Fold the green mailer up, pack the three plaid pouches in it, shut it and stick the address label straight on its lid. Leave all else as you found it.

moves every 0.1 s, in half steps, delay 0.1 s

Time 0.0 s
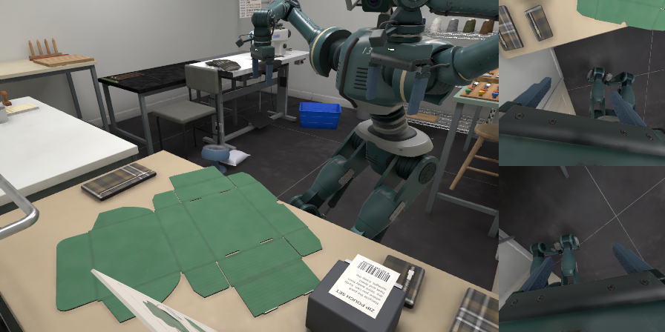C528 R510574564499600500461500592110e540514632 L575555420500600500461500592110e648510408

hold
B504499504
B513497516
B526494531
B538492545
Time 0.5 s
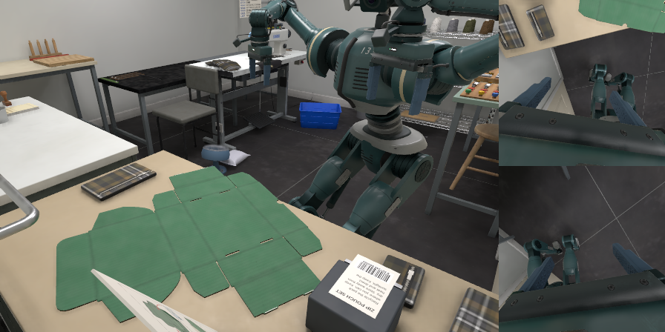C528 R506573560499600500458500591110e536514631 L575554418500600500458500591110e648510408

B548490556
B555489564
B558488569
B559489570
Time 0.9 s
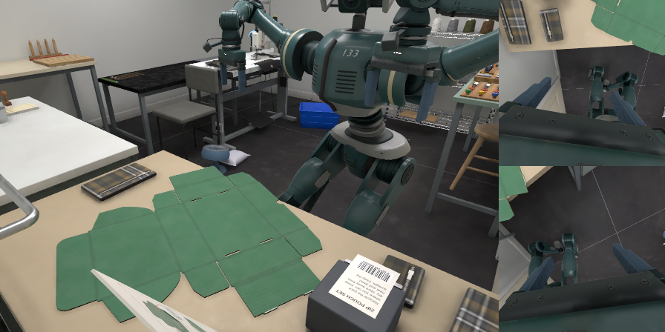C528 R479574536499600500443500582110e500514613 L572555408500600500443500582110e647510411

B557489567
B551490560
B542491550
B530494536
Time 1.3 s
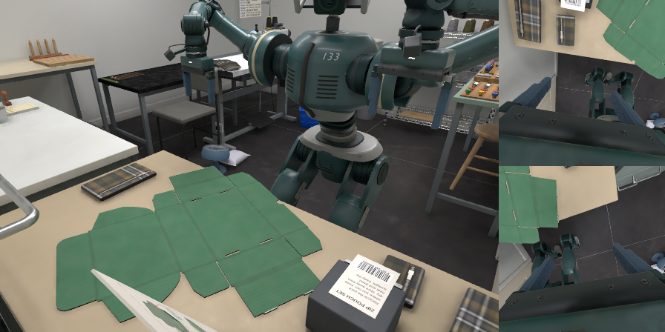C528 R456574504499600500428500569110e460513582 L572555397500600500428500569110e645510415

B517496522
hold
hold
hold
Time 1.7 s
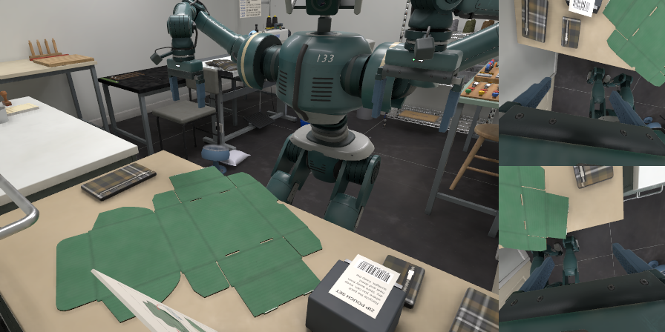C528 R451574494499600500424500565110e447513569 L573555394500600500424500565110e644510416

hold
hold
hold
hold
hold
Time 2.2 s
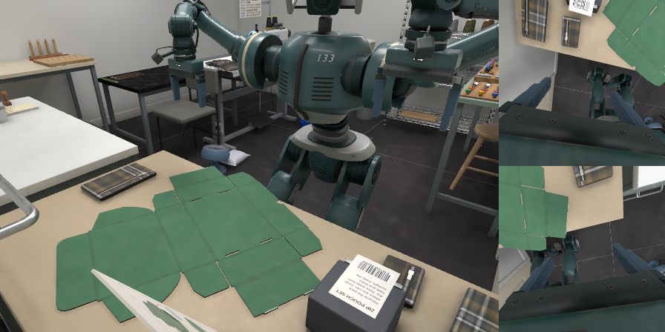C528 R451574495499600500424500565110e448514570 L573555394500600500424500565110e644510416

R498500502500502500500
R496498503498504500500
R493496505496506499500
R489496507496506497500e504508515
R487494508496508497500e508508517
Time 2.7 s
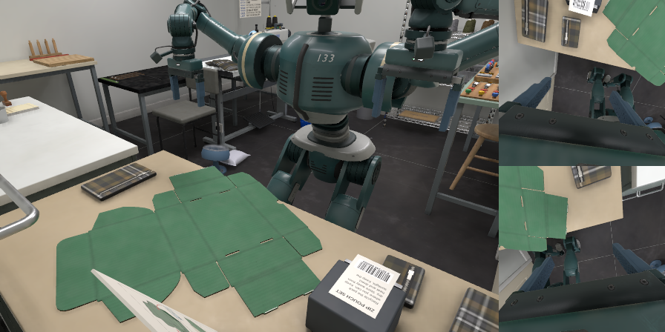C528 R450573495499600498426501567110e448515571 L573555394500600500424500565110e644510416

R487494508494510497500e507514521
R487494510493512495500e505522523
R484494512493512495500e505526525
R484496512493512495500e503530525
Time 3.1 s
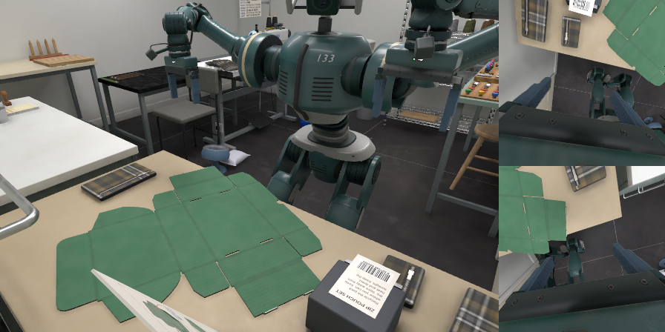C528 R448572497502600494431506572110e449519576 L573555394500600500424500565110e644510416

R485498510491514493500e503534523
R485498508491514493500e501536520
R487498506489512490500e500542518
R487500504489510489500
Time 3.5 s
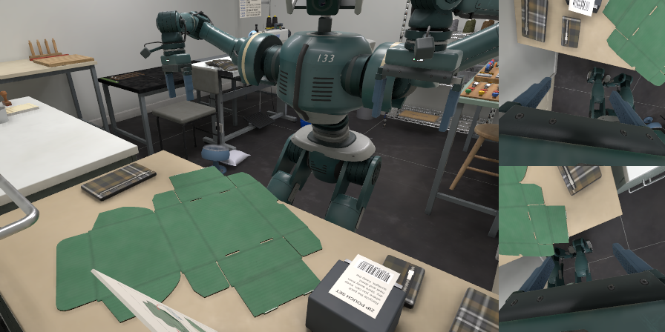C528 R444571499506599486439515578110e450526581 L573555394500600500424500565110e644510416

R490502501489508489500
R493504495489506489500e491548505
R497504490489504489500e486554498
R498504486491502489500e481552489
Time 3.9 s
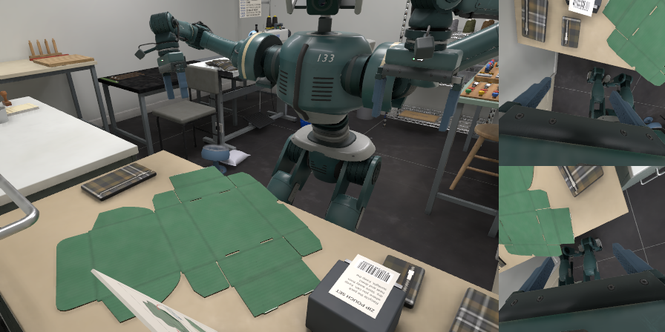C528 R442571499514596477446527580110e449537584 L573555394500600500424500565110e644510416

R500502482492500487500e478546483
R503502476493496489500
R506500471493494491500e474542468
R506498467495492491500e474530464 Le498498500
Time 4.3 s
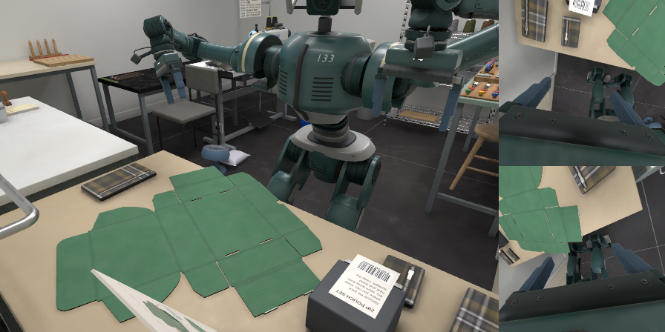C528 R442572495523593471449537578110e444547580 L573555394500600500424500565110e644510416

R509496465497490494500e471520458
R511490459499488496500e468516451
R511490459500486498500e469506445
R513488463504486501500e472498450
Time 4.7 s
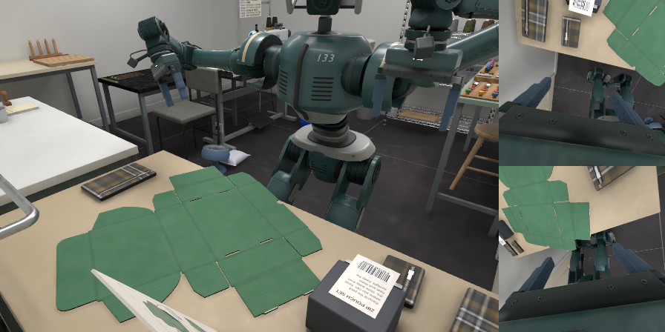C528 R444571487530591471445541573110e438553571 L573555394500600500424500565110e644509416

R513484465506488503500e475490448
R513482465505488507500e479482449 Le500500500
R510482469507488509500e482474451 Le502502500
R510480473509488509500e486470454
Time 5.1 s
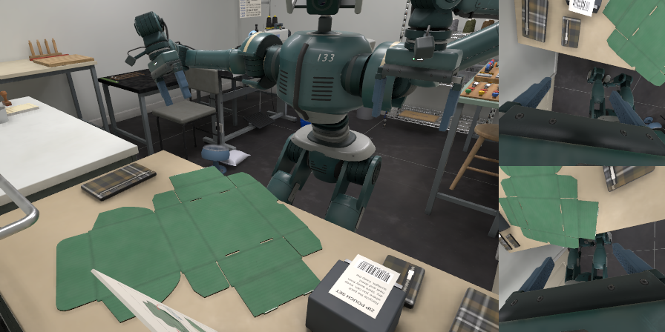C528 R447568480530593478437537568110e433551559 L573555394500600500424500565110e644509416

R509478475509490511500e489464458
R507478477508492513500e493458461
R505478480508494515500e495462461
R504478484510494515500e499458466
